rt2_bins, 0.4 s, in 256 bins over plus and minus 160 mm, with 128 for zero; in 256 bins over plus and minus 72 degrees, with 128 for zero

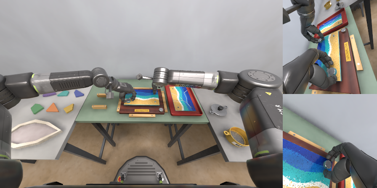R 530 -89 67, 0 0 -100, 99 -17 0, 31, tips 14 24 124, 24 69 126, 6 71 125, -10 41 61, -22 40 55. L 450 79 68, 0 -1 -100, -39 92 -1, 31, tips 16 -24 124, 24 -71 125, 6 -70 125, -10 -40 62, -22 -40 56. Base. Head 0 46. Camera 91 0 525, 66 0 -75, 0 -100 0

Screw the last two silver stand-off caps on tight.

0 128 128 128 128 128 128 182 129 130 128 128 125 128 128 126 128 128 127 132 129 127 130 128 128 128 128 128 128 172 128 128 128 128 129 128 128 128 128 128 128 129 128 128 129 128 128 128 128 128
